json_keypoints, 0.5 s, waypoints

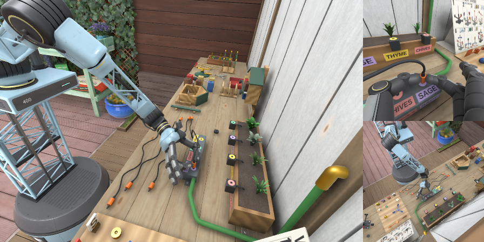R 944 -34 66, 83 -42 -37, -45 -89 0, 8, tips 0 -18 159, 30 95 176, 0 13 161, -30 95 176. Camera 1020 -504 586, -23 79 -56, 95 31 5
{"arm": {"points": [844.6, 16.1, 109.9, 950.5, -21.8, 65.9, 938.1, -46.6, 66.0], "thumb": [0.0, -17.6, 158.5], "index": [30.3, 94.9, 176.3], "middle": [0.0, 13.4, 161.0], "ring": [-30.3, 94.5, 176.1]}}

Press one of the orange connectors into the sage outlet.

{"arm": {"points": [844.9, 16.0, 109.6, 949.0, -25.4, 65.6, 940.1, -43.3, 65.7], "thumb": [0.0, -5.4, 151.5], "index": [30.3, 94.8, 176.4], "middle": [0.0, -5.5, 149.0], "ring": [-30.3, 94.7, 176.0]}}
